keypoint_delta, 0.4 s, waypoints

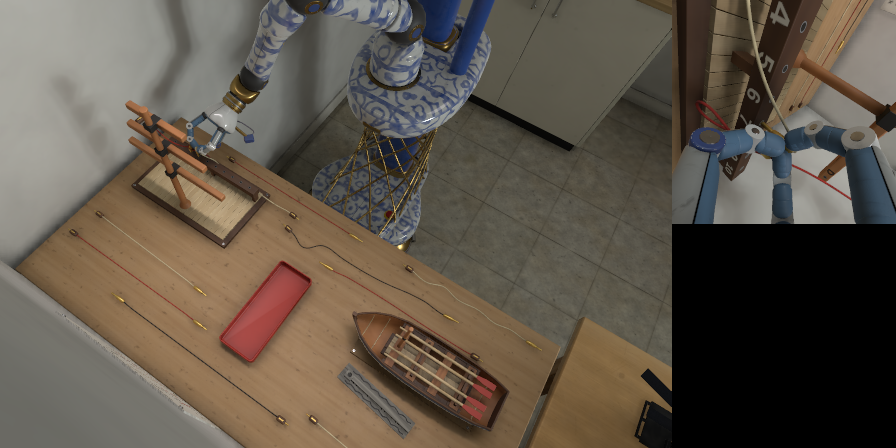R -318 1057 774, -62 50 -61, -36 -87 -35, 3, tips 0 -8 129, 10 4 132, -10 3 132. Base. Camera 1152, 5 88 47, 100 -6 0

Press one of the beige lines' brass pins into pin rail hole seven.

R500509500498496498502504501t500500500i491497494m510497493
